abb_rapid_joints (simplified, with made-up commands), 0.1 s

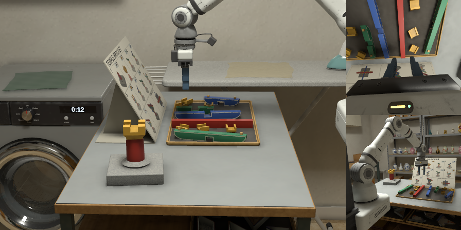R joints 17 40 86 1 53 -20, 640 -177 155, 0 1 -100, -5 100 1, 34. Torso joints 557. Base. Camera 534 1645 648, 8 -95 -31, -100 -8 -2
MoveAbsJ [17.2,40.2,86.4,0.5,53.5,-20.1], v10, fine, tool0;
g_MoveTo 33.5;
Set_torso [557.0];
Set_base [0.0,0.0,0.0];

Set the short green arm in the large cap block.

MoveAbsJ [21.8,42.1,86.3,0.5,51.7,-24.2], v300, fine, tool0;
Set_base [0.2,0.0,0.0];
